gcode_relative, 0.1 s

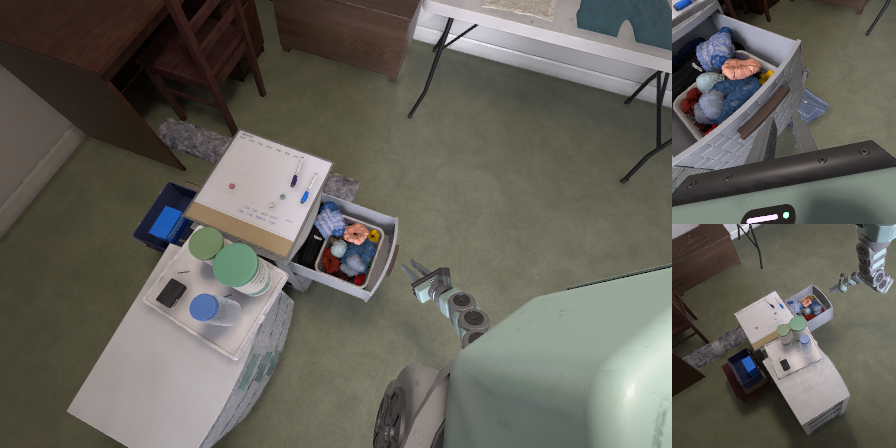R 47 -340 179, 49 -54 -68, -74 -67 0, 24. Base. Camera 233 -54 1173, 9 -35 -93, -97 -24 0

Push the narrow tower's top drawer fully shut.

G91 G1 X2.4 Y-0.1 Z-17.6 A-0.4 B-0.4 C0.0 S0.1
